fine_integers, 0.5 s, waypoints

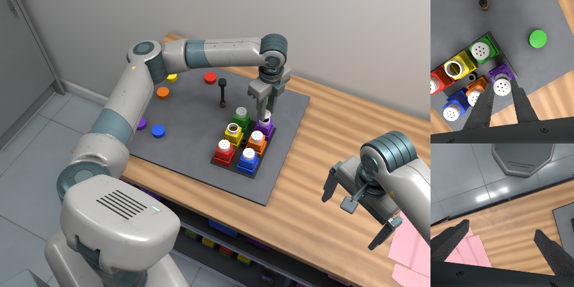R 509 -115 1098, 0 0 -100, 0 100 0, 128. L 651 318 925, 0 0 -100, 99 10 0, 32. Base. Camera 68 -253 1958, 31 46 -83, 81 -59 -2
50945,-11523,109796,-12,-31397,25,12800,65117,31761,92520,-21061,-23293,-29,3244,0,0,0

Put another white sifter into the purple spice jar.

50952,-11510,109790,-11,-31407,16,12800,65058,31879,90476,-21148,-23231,26,2905,-8,35,-1
